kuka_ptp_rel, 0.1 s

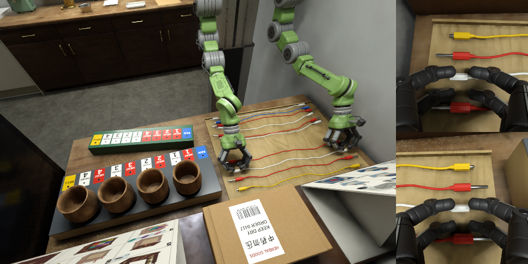R joints 4 -1 67 30 21 -68 104, 706 -228 880, 61 0 -80, 0 -100 0, 16, tips 18 -16 130, 18 16 130, -18 16 130, -18 -16 131. L joints 4 0 63 34 22 -69 104, 708 234 881, 61 0 -79, 0 -100 0, 17, tips 18 17 131, 18 -16 130, -18 -16 130, -18 17 130. Torso joints 709. Base. Camera 1063 -422 1544, -66 10 -75, 19 98 -4

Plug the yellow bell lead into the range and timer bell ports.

R: PTP_REL {A1 0.06, A2 -1.82, A3 1.09, A4 0.89, A5 0.11, A6 -0.21, A7 0.01}
R: GRIP(16.1)
L: PTP_REL {A1 0.04, A2 -1.90, A3 1.21, A4 1.06, A5 0.17, A6 -0.45, A7 0.13}
L: GRIP(17.2)
